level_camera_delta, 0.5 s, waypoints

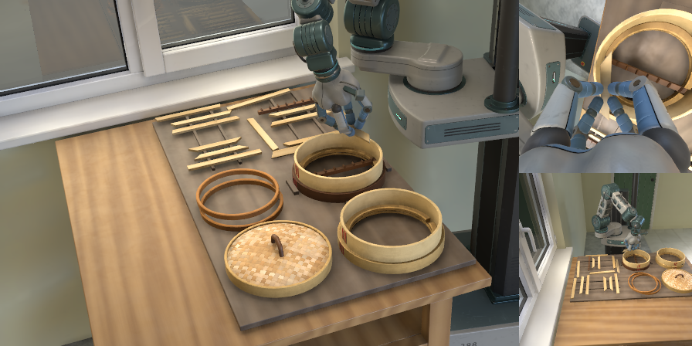R 140 919 1611, 30 94 16, -94 27 19, 17, tips 0 -18 156, 19 0 156, 0 18 156, -19 0 155. Base. Camera 1045, -4 54 84, 100 8 0

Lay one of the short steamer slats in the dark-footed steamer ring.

R520515467508531495485t500502499i496500498m500497498r504500498 B500500500
